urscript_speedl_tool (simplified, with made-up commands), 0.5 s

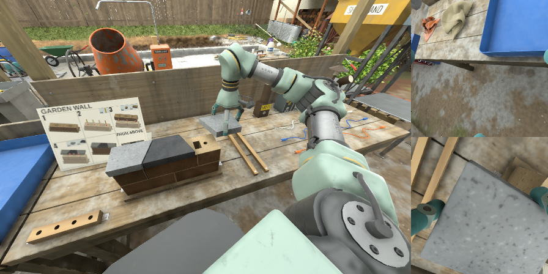R 89 343 483, 1 100 0, -95 1 -31, 109, tips 0 -49 148, 61 31 148, -63 32 149. L -668 205 -103, -76 57 31, 54 29 79, 142, tips 0 82 146, 71 -41 147, -71 -41 147. Base. Head -33 41. Camera 1372, 0 66 75, 100 0 0

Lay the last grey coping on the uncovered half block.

right: speedl(in_tool([0.052, 0.120, -0.019, 0.00, 0.00, 0.00]), a=5)
right: rq_move(86)
right: set_thumb([0.000, 0.000, 0.000])
right: set_index([0.000, 0.000, 0.000])
right: set_middle([0.002, 0.002, 0.000])
left: speedl(in_tool([0.000, -0.001, 0.001, 0.00, 0.00, 0.00]), a=5)
left: rq_move(0)
left: set_thumb([0.000, 0.000, 0.000])
left: set_index([0.000, 0.000, 0.000])
left: set_middle([0.000, 0.000, 0.000])
set_base([0.000, 0.000, 0.000])
set_head([0.00, 0.00])
